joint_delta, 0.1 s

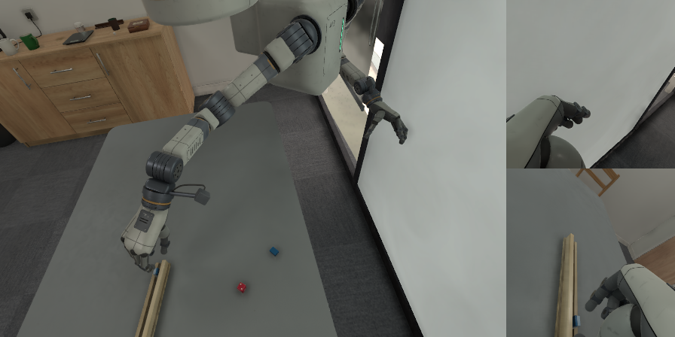R joints -48 49 82 64 41 -55 9, 48 -779 817, -8 -18 -98, 25 -96 16, 18, tips 15 21 124, 16 66 124, 6 43 73, -10 40 65, -22 39 59. L joints -27 26 -27 120 0 -24 73, 318 19 690, 20 -76 -62, -97 -25 -1, 96, tips 15 12 123, 21 -106 124, 4 -106 125, -13 -107 122, -28 -104 102. Torso joints 470. Camera 439 -810 1365, -48 49 -72, 79 59 -13

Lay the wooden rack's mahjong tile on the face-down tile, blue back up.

R491519507467536501407506t500499501i499507501m500501501r500500501l500499500 L500500500501500499500500
